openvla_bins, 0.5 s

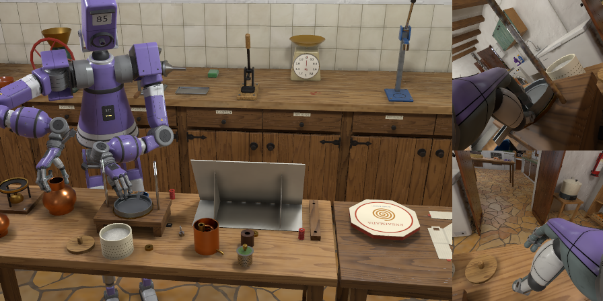R -627 127 1949, 34 93 12, -65 32 -69, 63, tips 15 8 125, 23 86 126, 7 86 126, -10 40 66. L -406 181 2051, 33 94 4, -53 15 84, 1, tips 15 -39 122, 21 -56 126, 5 -54 126, -13 -57 122. Base. Camera 1959, -2 -90 -43

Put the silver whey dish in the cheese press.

128 128 128 128 128 128 168 128 128 128 128 128 128 128 128 128 128 128 128 128 128 128 128 128 128 53 128 137 129 128 121 127 128 121 128 128 122 128 128 128 128
